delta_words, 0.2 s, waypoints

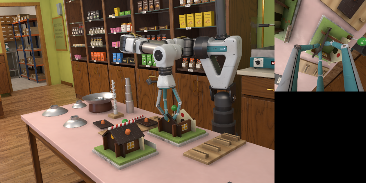R 111 407 1221, 1 100 1, 82 -2 57, 19, tips 0 -7 198, 17 10 200, -18 10 200. Base. Camera 502, -2 22 98, 100 8 0

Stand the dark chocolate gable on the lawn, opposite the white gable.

R right 0 close 2t500502500i500500499m500499500 B500500500
